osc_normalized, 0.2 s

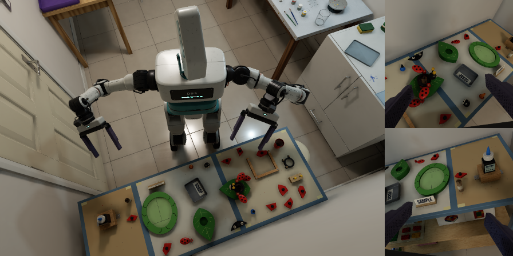R 368 -429 233, 68 34 -65, 12 -93 -36, 128. L 397 229 335, 62 -42 -67, -29 -91 30, 128. Base. Camera 730 2 1339, -38 -1 -92, 5 100 -3

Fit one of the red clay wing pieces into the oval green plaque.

[0.000, 0.000, 0.000, 0.000, 0.000, 0.000, -1.00, 0.000, 0.000, 0.000, 0.000, 0.000, 0.000, -1.00, 0.007, 0.000, -0.023]
